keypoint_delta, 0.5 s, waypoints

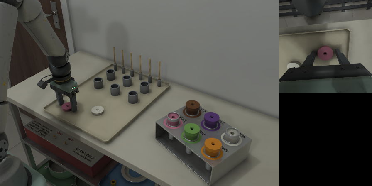R -303 718 946, 0 100 0, -81 0 58, 66. Base. Camera 735, -1 57 82, 100 2 0

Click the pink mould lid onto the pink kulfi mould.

R500492500477500516523500484 B500500500
